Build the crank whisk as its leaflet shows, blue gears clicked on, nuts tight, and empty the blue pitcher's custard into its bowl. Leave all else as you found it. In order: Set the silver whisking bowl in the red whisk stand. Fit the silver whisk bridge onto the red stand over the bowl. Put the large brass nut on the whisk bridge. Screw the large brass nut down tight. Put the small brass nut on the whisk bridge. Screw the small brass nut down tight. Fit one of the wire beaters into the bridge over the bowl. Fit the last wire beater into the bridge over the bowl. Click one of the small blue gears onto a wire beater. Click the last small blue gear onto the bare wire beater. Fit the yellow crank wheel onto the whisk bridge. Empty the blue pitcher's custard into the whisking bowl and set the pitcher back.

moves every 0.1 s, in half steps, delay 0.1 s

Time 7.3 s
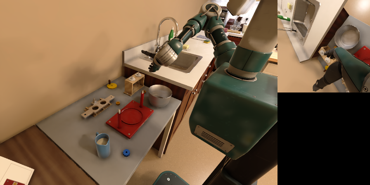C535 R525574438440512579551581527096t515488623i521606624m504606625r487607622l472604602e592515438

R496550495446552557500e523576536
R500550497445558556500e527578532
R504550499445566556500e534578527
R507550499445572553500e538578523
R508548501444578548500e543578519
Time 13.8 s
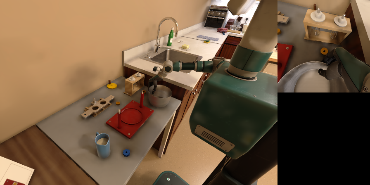C535 R542645457494590457442532575010t515534625i521559626m504559626r488562622l472564609e639579440

Rt500506499i500493499m500494499r500494500l500495500
Rt500506499i500495499m500497499r500494500l500494500
R500488497t501514495i499492497m500496498r500492500l500491500
R500470497t503527488i499486494m500493496
R498448494t505535480i498480490m501490494
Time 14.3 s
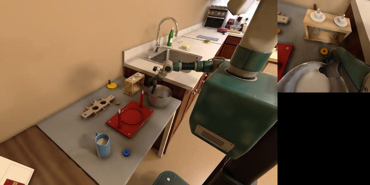C535 R542645457495590457442533575000t515539625i521553626m504554626r487552622l472555610e639579440

R491430489t505534481m501489494r501493496
R486414483r501492496
R482404479
R476398476m501490495r502494497
R474398473
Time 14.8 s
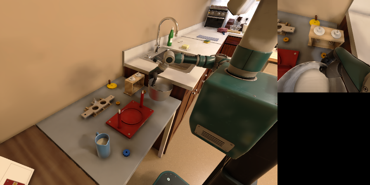C535 R539626454494590457442531575000t516541624i522553626m504554625r487550622l472550609e638574441

R467404465499500498500
R458412457e446488520
R446428446
R436444439
R428464432
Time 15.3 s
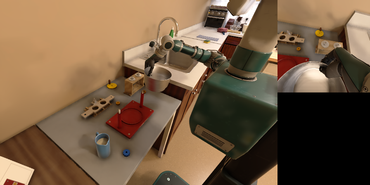C535 R528602445494590458442531575000t516541624i522553626m505554625r488550622l472550609e626572446

R424480428
R424494428
R424502428
R427518431497500500500
R431538435
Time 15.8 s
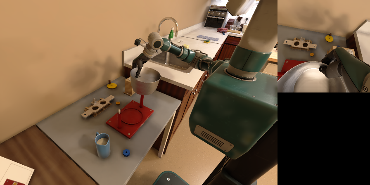C535 R507597426494590458442531575000t516541624i522553626m505554625r488550622l472550609e600575448

R444560448
R460580463e470536484
R478592477t504533482i497479489m500491495e493540485
R491596489e507542486
R497590497e514538488
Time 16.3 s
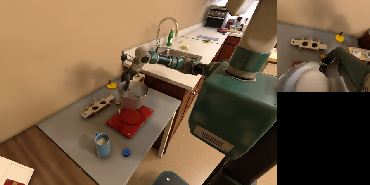C535 R494616414494590457442532575000t516541624i522553626m505554625r488550622l472550609e588584443

R502576499
R502556499
R500538497
R499522498
hold
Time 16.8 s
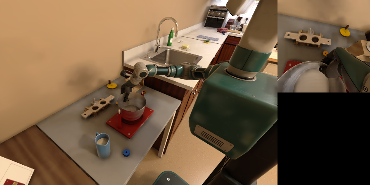C535 R493635414494590457442532575000t516541624i521553625m505554625r488550622l472550609e590592441

hold
hold
R503498497
R504502499497500497500
R506506500
R504506502
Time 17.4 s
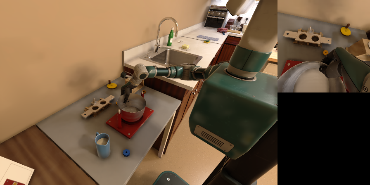C535 R494637414494590457442532575000t516541624i521553625m505554625r488550622l472550609e591593440

R503506500
R502506499
R503508497
R502508499
R500506497t503532483i498479490m500491496
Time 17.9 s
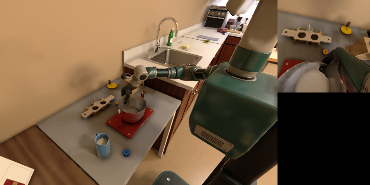C535 R495639415495590457442533575000t516541624i521553625m505554625r488550622l472550609e592593440

R500506497
R500508497
R500508497
R500506497
R500508497
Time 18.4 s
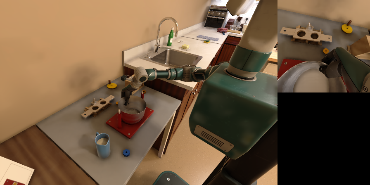C535 R495642415495590456442533575000t516541624i523553626m505553625r488550622l472550609e592595440

R500508497
R500496497
hold
R500498497
hold
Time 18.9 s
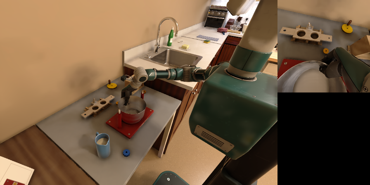C535 R494642415495590456442533575000t516541624i523553626m505553625r488549621l472550609e592595440

hold
hold
R500500497501500502500t502524489i497485493m500494497r501496498
Rt500507497i499496498m500498499r500499499
Rt500499500i500501500m500501500r500501500l500501500
Rt500499500i501501500m500502500r500502500l500502500
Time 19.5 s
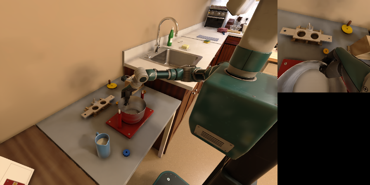C535 R494642415494590457442532575000t516540624i522554626m505553625r488550621l472550609e592595440

Rt500499500i501502500m500502500r500502500l500503500
Rt500498500i500502500m500503500r500503500l500503500
Rt500494500i500507500m500506500r500508500l500506500
Rt499489500i499512500m500511500r500510500l500514500
Rt499485500i499515500m500513500r500514500l500518500
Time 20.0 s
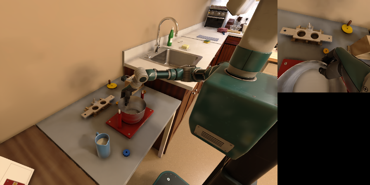C535 R494642415494590457442532575007t516536624i523558626m505558625r488554621l472555609e592595439

Rt499483500i499516500m500517500r500515500l500520500
Rt500482500i499517500m499518500r500518501l499519500
Rt500482500i499517500m499517500r500521500l500519499
Rt500482500i499517500m500517500r500517501l501517497
Rt500482500i500516500m500517500r500517500l501515495
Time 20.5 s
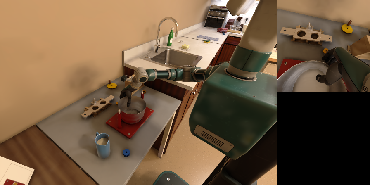C535 R494642415494590457442532575058t515510625i521584626m504583625r488581622l471586610e592595439

Rt500485499i500514499m500516500r500515499l501510495
Rr500512499l500507496
Ri500504499r500508499
hold
hold
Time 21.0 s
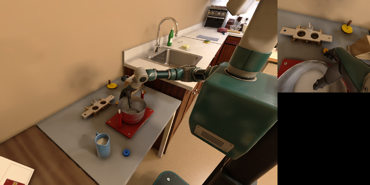C535 R494642415494590457442532575096t515490624i521603625m504604626r488603622l473599605e592595439

hold
R502494499
R502472499
R500448497
R495422497502500499500
R480412499506496500500
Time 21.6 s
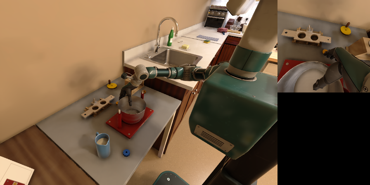C535 R495636415494590457442532575096t515490624i521604625m504604626r488605621l473600605e592593440

R443432499516488500500
R411462501524482500500
R393480502528478502500e402468476
R395492504530478504500e411470471
R399512505530478504500e418482463
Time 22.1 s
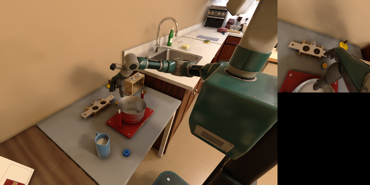C535 R477622417498596471433521571096t515490624i521604625m504604626r488605621l473600605e573584438

R405534503530480504500e422492456
R410546503530480504500
R420546503527482503500
R448542500518488503500
R476536500510494502500
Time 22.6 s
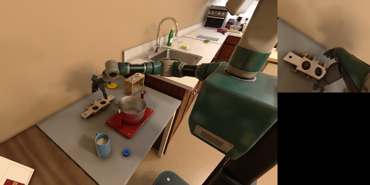C535 R452630420501600496420503560096t515490624i521604625m504604626r488605621l473600605e553581427

R493522501
hold
hold
hold
hold
hold
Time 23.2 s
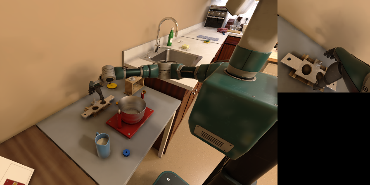C535 R449635420500600500418500558096t515490624i521604625m504604626r488605621l473600605e551583424

R500500497
hold
R502500496
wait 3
Rr500498501
Rt500499500i501501500m501501500r499480500l500494502
Rt500498500i502501500m502501500r501445482l503463502
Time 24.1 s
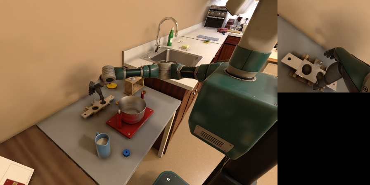C535 R449635420500600500418500558096t515490624i521604625m504604626r488603622l473599605e551583424

Ri502501500m502502500r502441456l506442480
Rr502463450l505452455
Rt500499500l502480455
Rr501499489l500498477
Rl501501495
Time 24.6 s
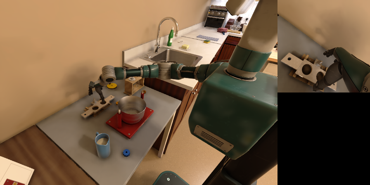C535 R449635420500600500418500558096t515488623i523605625m506606626r490540570l478538564e551583424

Rr500500498l501500498
R499504498r500500498
R497522500r500500498
R498540501r500500498l500501499
R500552500
R499552498
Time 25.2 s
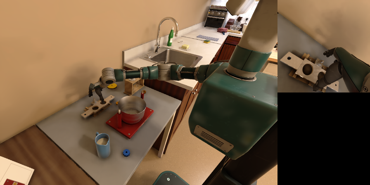C535 R448640421500600500418500558096t515488623i523605625m506606626r490540568l479538560e550585423

R500544497
R500530497
R500516497
hold
hold
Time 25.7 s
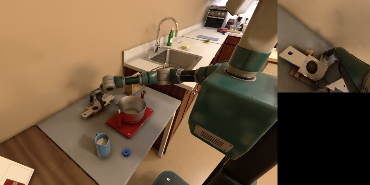C535 R448650421500600500418500557096t515488623i523605625m506606626r490540567l479539560e550590420

hold
R502498499
hold
R502496499
hold
R502498499
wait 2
Rt500503501i500496501m500497500
Rt500504502i500495501m500495500
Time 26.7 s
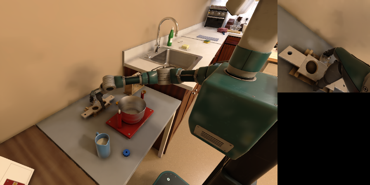C535 R448650421500600500418500557096t515488623i523604625m506606626r490540567l479539560e551590420

Rt500505501
Rt500505501i501504499m500496500
Rt500501500m500496499
Rm500496499
Ri500502499m500495500
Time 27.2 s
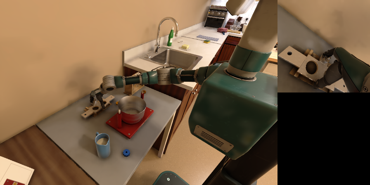C535 R448650421500600500418500557093t515493624i524602625m506599625r490540567l479539560e551590420

Rt500502501m500499501
Rt500518503i499494502m500492501r500501498l500500498
Rt501533502i499488503m500485500r500500497
R500494497t502542499i499484502m500480498r500500497l501500497
R500476497i499484503m500479498r500500497
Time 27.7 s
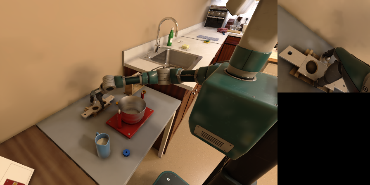C535 R448650421500600500418500557087t515496625i523599626m506598626r490540564l479539558e551590420

R507452496t501538499m500478498r500500497l501501497e504476517
R532434488i499483503r500500497e523472536
R557426480t500538499r500500497l500500498e539478545
R568424478r500500497l500500498e545480546
R571426478e547480542
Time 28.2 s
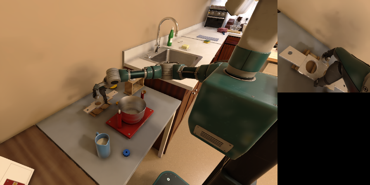C535 R456635418499600500418499558086t516497625i523599626m506598625r490540560l479540554e556585427

R573428477r500501498l500501498e543476537
R574430476e540472534
R578434474
R581444475r500501499l500501499
R583460473
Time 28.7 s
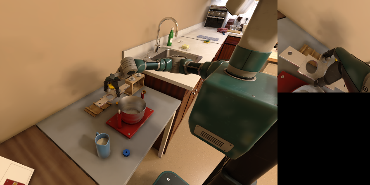C535 R477617412499600500418499558087t515497625i523599627m506598625r490541558l479541552e569579438

R578474474
R561486479t500538499r499501499
R539494484
R518498490502500499500
hold
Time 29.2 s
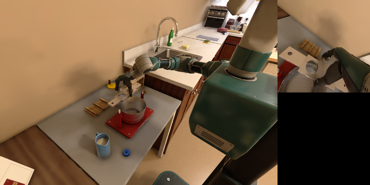C535 R493613407499600500418499558086t515497625i523599627m506598625r490542556l478542551e579579442

R500498497
R500498497499500498500
hold
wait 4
R499498496
hold
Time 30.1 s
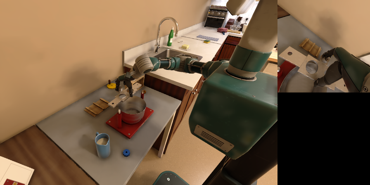C535 R493613407500600500418500558086t515497625i523599627m506598625r490542556l478542551e579579442

R500498497
hold
hold
R511496491500500503500
R527496482e517498507
R537496476497500503500e522500507
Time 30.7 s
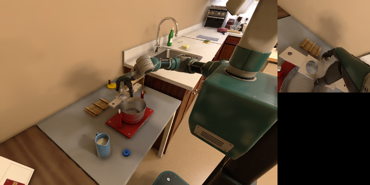C535 R494613406499600500418499558086t515497625i523599627m506598625r490542556l478542551e579579442

R539498474495500504500e524502506
R530504479
R518512487
R506512492
hold
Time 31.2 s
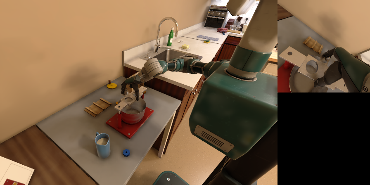C535 R502615402497600498418499558086t514497625i523599627m506598625r490542556l478542551e584580444

hold
hold
R500500497t502537499i500483502r500501499
R500504497
R500508497
R500508497
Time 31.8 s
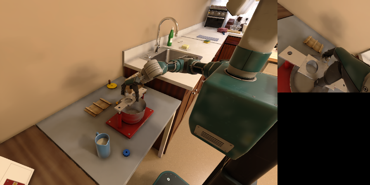C535 R502616402497600498418499558086t515497625i524598627m507598625r490543556l478542551e584581443

R500508497
R500506497
R500506497
R500508497
R500508497
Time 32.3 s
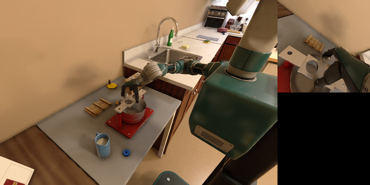C535 R502619402497600498418499558086t515497625i524598626m507598625r490543556l478542551e585582443

R500506497
R500506497
R500508497
R500508497
R500508497
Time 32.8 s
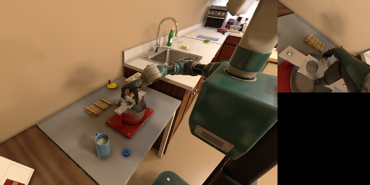C535 R502622402497600498418499558086t515497625i524598626m507598625r490543556l478542551e586584443

R500508497
R500508497
R500510497
R500498497
Rt503538500m499479499
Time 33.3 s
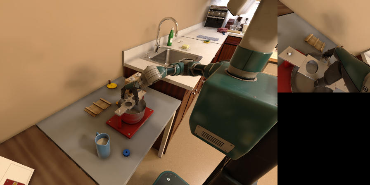C535 R502622402497600498418499558086t515496625i524598627m507597625r490543556l478542551e586585443

R500498497
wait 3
R500500497t501523502i499491502m499487500
Rt500504500i500498500m500498500
Rt500499500i500501500m500501500
Rt500499500i500501500m500501500
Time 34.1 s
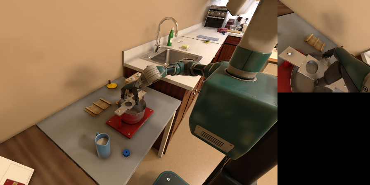C535 R502622402497600498418499558088t515495625i524598627m506598625r490543556l478542551e586585443

Rt500499500i500502500m500502500
Rt500499500m500502500
R500500497t500496499i500503499m500507500r500499502l500499502
Rt500496499i500505498r500499504l501498503
Ri500506498r500497505l501498505
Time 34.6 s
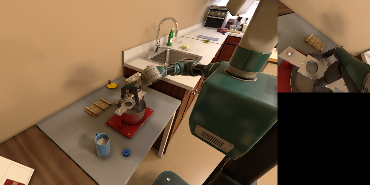C535 R502622402497600498418499558096t515491624i524600626m506604625r490542557l478541552e586585443

Rt500498499r500499506l500499504
hold
Rr500501503l500500502
Rt500499500r500500502
Rr500500502l501500502
hold
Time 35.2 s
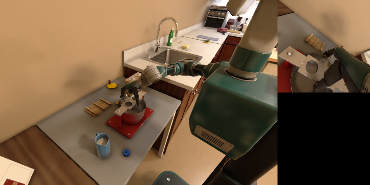C535 R502622402497600498418499558096t515488623i524604625m506606625r490541564l478539558e586585443

hold
hold
hold
R500490497
R500468497
R502446496
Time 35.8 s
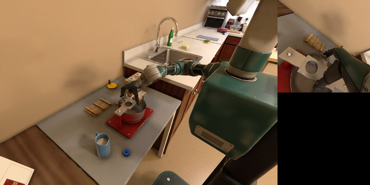C535 R502621402497600498418499558096t515488623i524605625m506606625r490541566l479539559e586584443

R502436496
R502444496
R500470497
hold
R500498497
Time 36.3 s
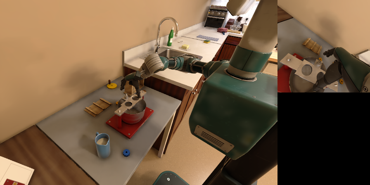C535 R502609402497600498418499558096t515488623i524605625m506606625r490541566l479539559e583579444

R500498497
hold
Ri498501499m499487500
Ri495501499m499461491
Ri493502499m499444468
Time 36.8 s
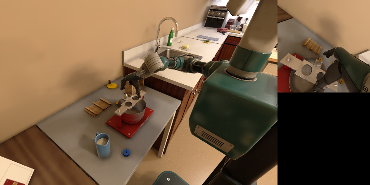C535 R502609402497600498418499558096t515488623i522603625m505597625r490541566l479539559e583579444

R500500497i494503498m501455454
Rm501479461
Rm501495485
Rm500499494
hold
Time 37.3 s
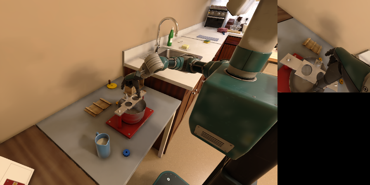C535 R502609402497600498418499558072t515488623i515605623m506544578r490541566l479539559e583579444

Rm500500497
hold
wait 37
R507500515502506506500t500502501i500495502
R517500535506512510500t500507501i500486502e543494513
R528500557509518516500t500512501i500482501
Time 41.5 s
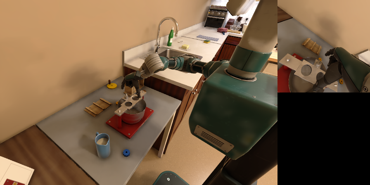C535 R502609403495600499419497559071t515488623i515604624m506544574r490541566l479539559e584579444

R533500572511524519500t500514501i500487500
R537500579511526519500i500490500
R537502582511528519500
R536512585509530516500t500503498i500495500
R536524588505532512500t500508499i500496500e570498498
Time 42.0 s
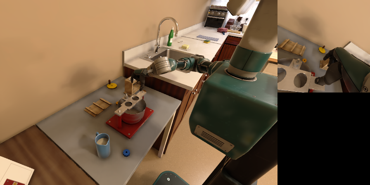C535 R511609423480597511436478574044t515504625i515583625m506544574r490541566l479539559e604579447

R533534587500532506500t500506500i500499500
R531544584496532498500t500508500i500489499m500500499r500500499
R528554579491532492500t500501500i500499500m501500500r500499500
R524560574487530488500t500502500i500499500m501500500
R522562568483528486500t500502500i500505500m500500501r500500501
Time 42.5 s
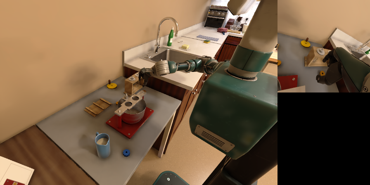C535 R520620447482597515461479590031t515513624i515574625m506544574r490540565l479539559e617580446

R522562565483528486500m499500500e497504500
R521560561484526485500e490504501
R517556554485522486500
R512548535489514491500
R506538516496508495500
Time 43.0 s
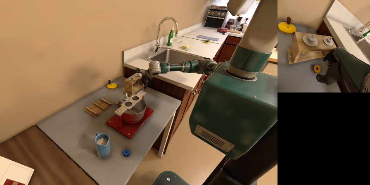C535 R527637465497600502483498599032t515515624i515579625m506544574r490540566l479540559e615582445

R503520503
hold
hold
R500498497500500500500
R499500498
